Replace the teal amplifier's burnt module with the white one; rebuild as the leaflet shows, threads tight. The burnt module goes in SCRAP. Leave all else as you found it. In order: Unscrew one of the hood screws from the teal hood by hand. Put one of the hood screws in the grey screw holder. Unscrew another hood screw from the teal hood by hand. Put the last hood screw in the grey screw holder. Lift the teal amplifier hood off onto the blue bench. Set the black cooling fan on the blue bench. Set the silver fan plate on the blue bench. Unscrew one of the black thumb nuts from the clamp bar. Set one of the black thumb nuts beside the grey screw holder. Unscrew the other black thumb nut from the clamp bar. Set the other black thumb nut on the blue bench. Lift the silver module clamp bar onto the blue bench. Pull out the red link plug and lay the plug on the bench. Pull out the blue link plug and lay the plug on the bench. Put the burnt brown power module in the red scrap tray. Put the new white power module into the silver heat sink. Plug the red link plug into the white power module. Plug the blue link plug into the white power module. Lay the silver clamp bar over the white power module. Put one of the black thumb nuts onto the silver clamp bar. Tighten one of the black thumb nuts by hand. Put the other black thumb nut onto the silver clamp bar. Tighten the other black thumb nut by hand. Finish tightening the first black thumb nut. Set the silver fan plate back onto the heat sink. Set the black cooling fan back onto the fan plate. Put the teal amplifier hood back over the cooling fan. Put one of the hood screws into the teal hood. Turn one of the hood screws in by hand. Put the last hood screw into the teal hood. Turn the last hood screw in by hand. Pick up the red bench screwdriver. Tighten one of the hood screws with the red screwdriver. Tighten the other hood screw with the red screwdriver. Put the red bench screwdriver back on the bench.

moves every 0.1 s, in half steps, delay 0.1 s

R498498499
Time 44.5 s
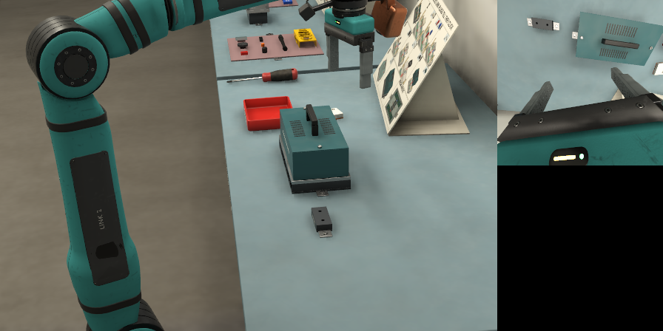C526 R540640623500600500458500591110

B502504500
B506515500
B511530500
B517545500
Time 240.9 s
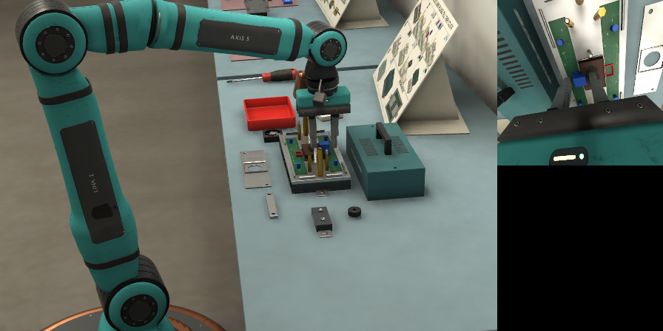C526 R529689648500600500400500493034

R498498499500500500466
hold
hold
hold
hold
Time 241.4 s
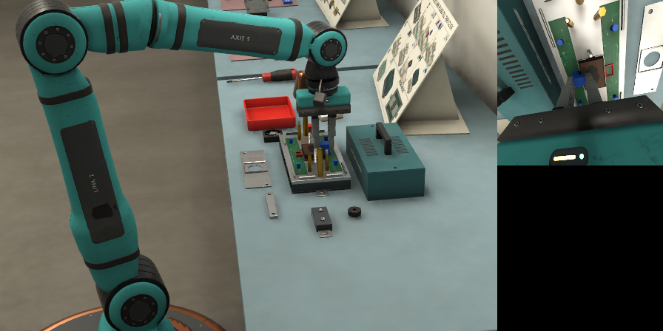C526 R529689648500600500400500493021

hold
R498476499
R502456501
R513442515
R529446533
R549462557
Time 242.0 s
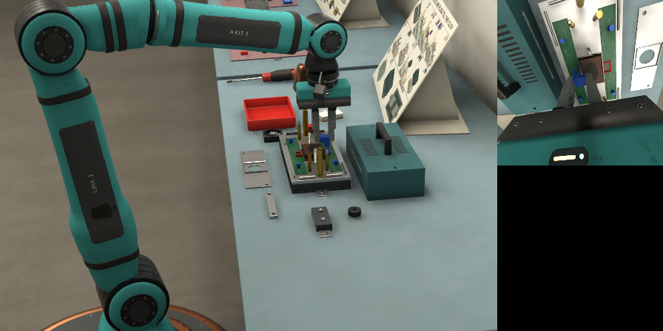C526 R530683649500600500400500493021

R566474573
R576486586
R580494590
R576502586
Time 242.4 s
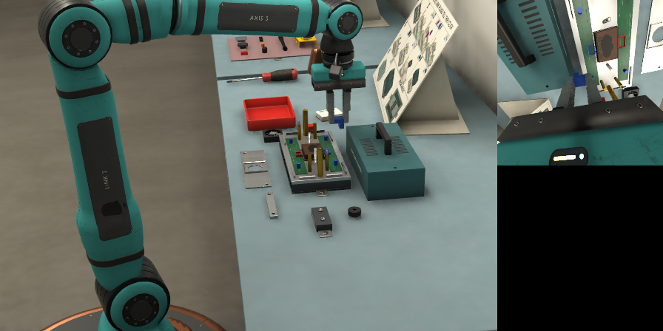C526 R540678660500600500400500493021

R569512576
R551530558
R535550539
R515568520
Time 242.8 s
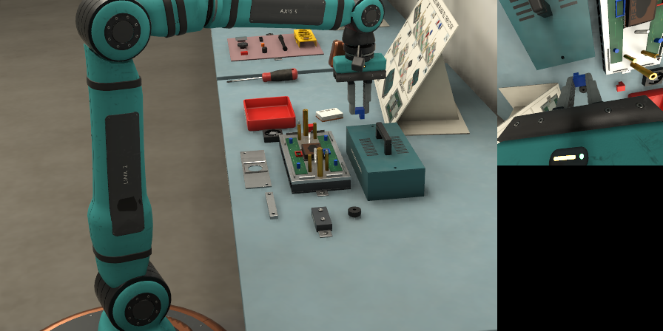C526 R553680674500600499400500493021

R506574507
R500564500
R498548499
R498530499
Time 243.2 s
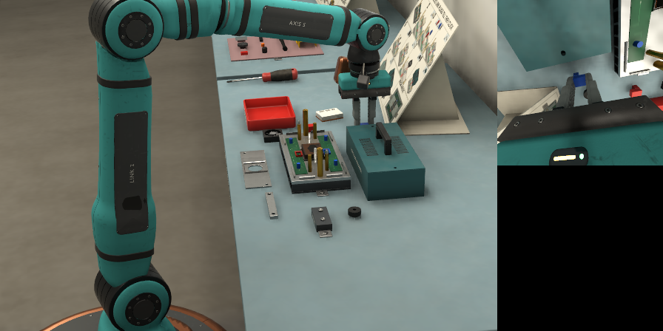C526 R555692676500600500400500493021

R498516499
hold
R498500499500500500513
hold
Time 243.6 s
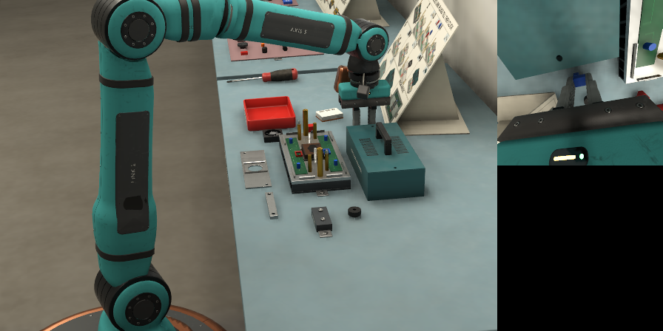C526 R555697676500600500400500493021

hold
hold
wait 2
R498476499
R498454499
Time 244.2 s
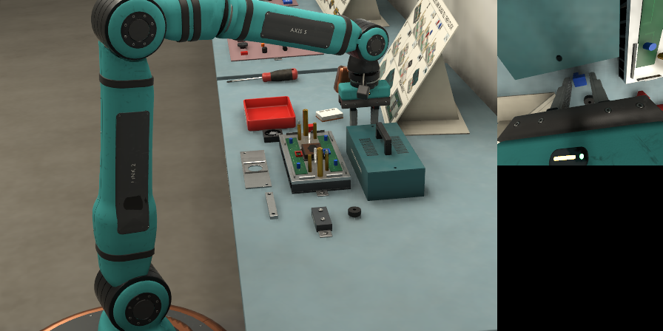C526 R555697676500600500400500493034

R497430497
R491424491500500500521
R475432478
R452450459
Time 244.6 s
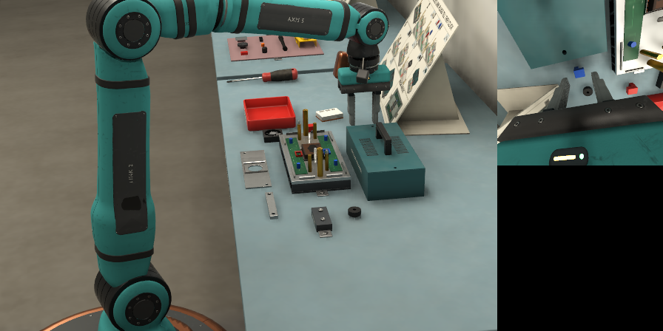C526 R554686676500600500400500493053

R431468439
R416480423
R406488415
R405494414
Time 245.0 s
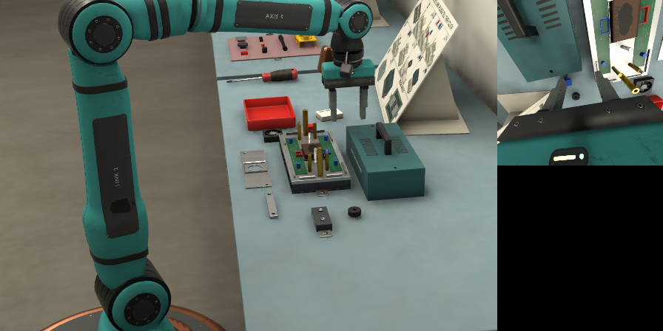C526 R543680665500600500400500493055

R407498418
R417504426
R435510443
R456516461
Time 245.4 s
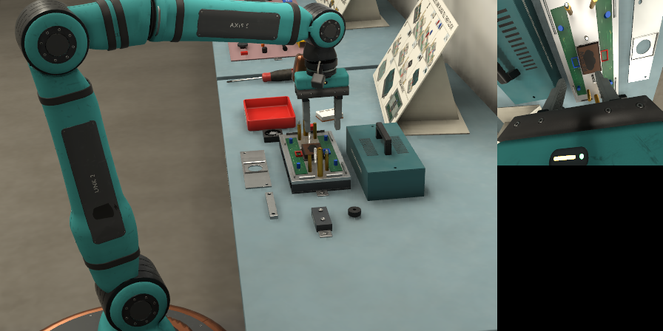C526 R527681652500600500400500493055

R477514479
R487508490
R493502495
hold
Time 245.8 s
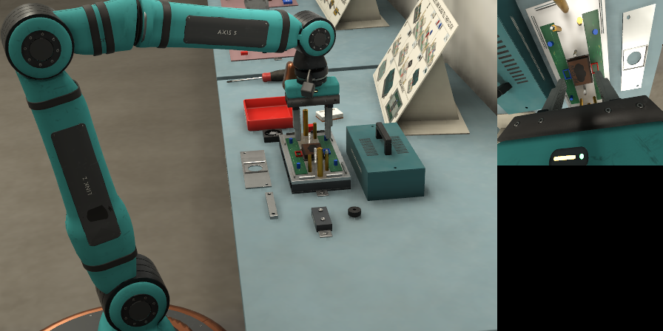C526 R523683648500600500400500493055

hold
hold
R498514499
R498528499
R498538499
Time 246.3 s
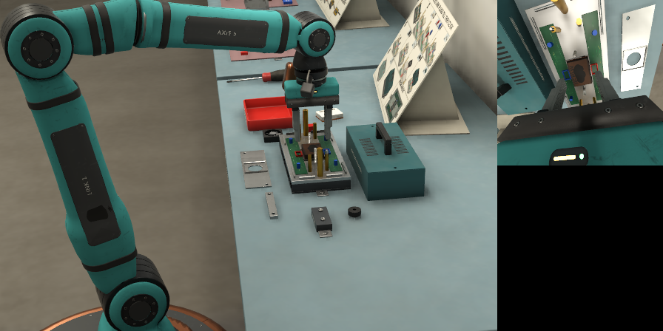C526 R523683648500600500400500493055

R498532499
R498522499
R498514499
hold
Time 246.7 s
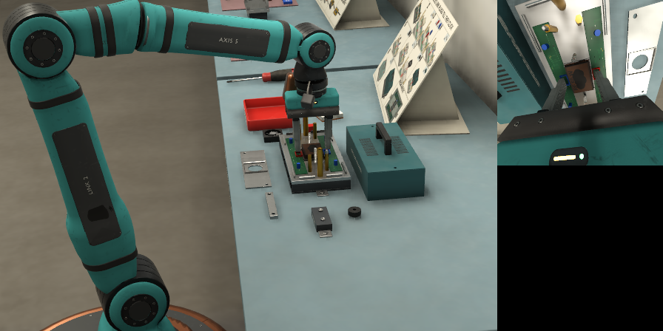C526 R523690648500600500400500493055

hold
hold
R498498499500500500460
R498498499500500500460
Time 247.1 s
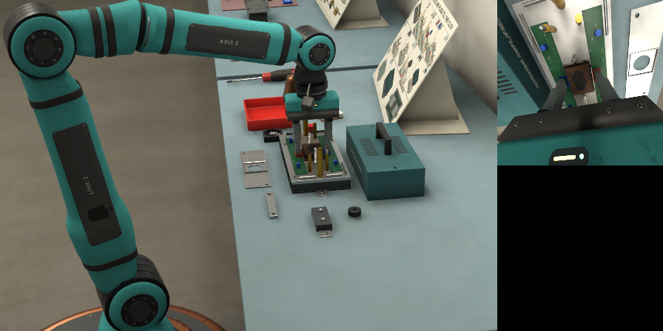C526 R523691648500600500400500493055

R498498499500500500460
R498498499500500500490
R498498499500500500490
R498498499500500500490
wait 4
R498476499
R497452501
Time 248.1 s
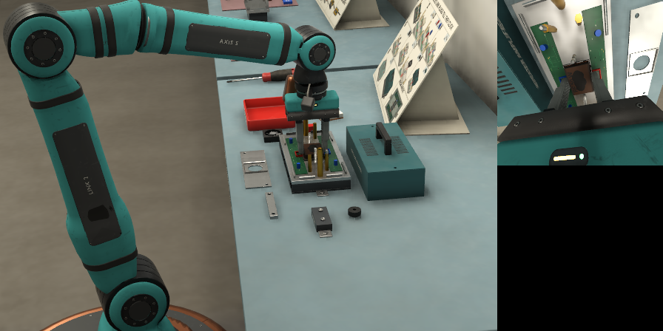C526 R523691648500600500400500493041

R497426501
R495418507
R491426525
R483440549
